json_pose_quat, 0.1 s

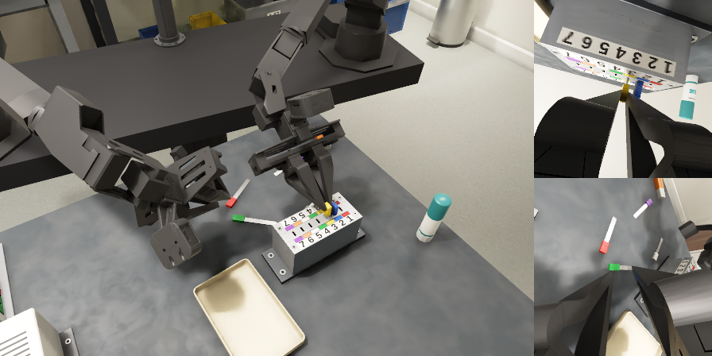R 496 -55 70, -14 63 -76, 16 77 61, 24. L 578 82 96, 85 13 -51, -16 99 -2, 6. Camera 878 -126 534, -63 25 -74, 37 93 -1
{"right": {"position": [0.496, -0.055, 0.070], "rotation": [0.096, -0.053, -0.937, -0.331], "gripper": 0.024}, "left": {"position": [0.578, 0.082, 0.096], "rotation": [0.496, -0.077, 0.864, 0.030], "gripper": 0.006}}

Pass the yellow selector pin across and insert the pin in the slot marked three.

{"right": {"position": [0.496, -0.056, 0.069], "rotation": [0.096, -0.054, -0.937, -0.331]}, "left": {"position": [0.578, 0.082, 0.089], "rotation": [0.495, -0.076, 0.865, 0.031], "gripper": 0.000}}
